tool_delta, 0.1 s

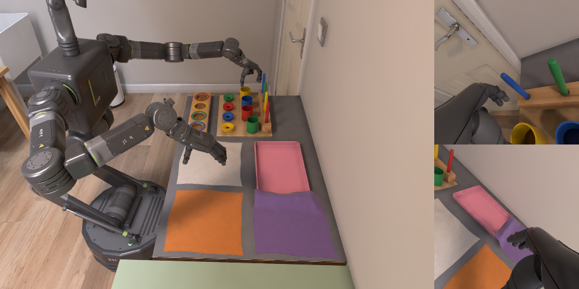R -67 679 689, 0 100 0, 99 0 12, 96, tips 15 -12 123, 21 106 124, 4 106 125, -13 107 122, -28 104 102. L 138 787 1339, 0 100 0, -89 0 -45, 79, tips 15 0 125, 23 -94 125, 6 -94 125, -10 -40 66, -21 -39 60. Base. Camera 891, -2 67 74, 100 4 0

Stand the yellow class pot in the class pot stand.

R500500500t500500500i500500500m500500500r500500500l500500500 L499503501500500500501t500501500i500500500m501500500r500500500l500500500 B500500500
